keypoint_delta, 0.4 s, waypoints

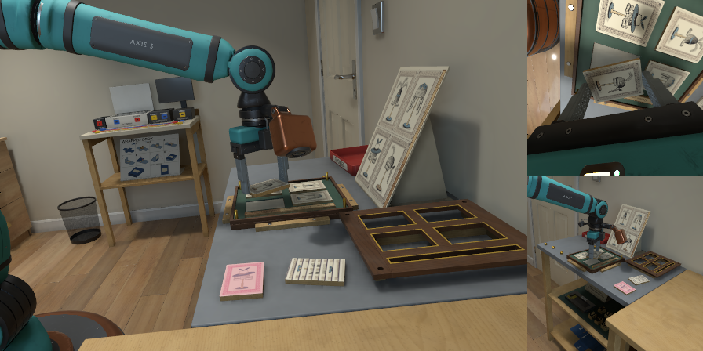R -22 227 714, 1 100 0, 86 0 51, 80. Camera 293, -3 28 96, 99 11 0

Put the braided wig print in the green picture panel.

R496527511489498546505500452
